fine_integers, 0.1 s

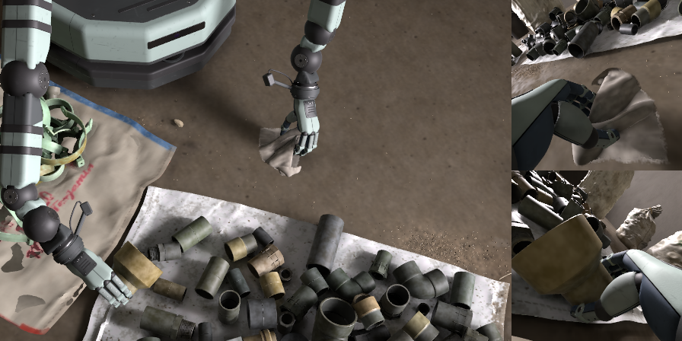R 664 -342 39, 27 29 -92, 91 23 34, 61, tips 13 5 105, 17 78 105, 3 78 105, -10 72 102. L 517 160 19, -1 -38 -93, -100 0 1, 42, tips 13 -12 104, 17 -66 105, 4 -67 105, -10 -67 102. Camera 1270 -481 1555, -41 30 -86, 49 87 7
66410,-34192,3921,18192,24272,6238,6058,1299,475,10465,1733,7788,10518,317,7798,10522,-1034,7222,10217,51692,15971,1923,20024,-20081,3824,4210,1290,-1193,10445,1747,-6599,10543,361,-6727,10526,-1023,-6723,10208

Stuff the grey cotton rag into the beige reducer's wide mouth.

66220,-34631,4037,18504,24535,6872,4595,1482,3316,10062,1674,5944,10451,335,6728,10427,-1036,7166,10216,51690,15967,1921,20023,-20082,3819,3411,1290,-1594,10445,1747,-6098,10543,361,-6227,10525,-1023,-6223,10208
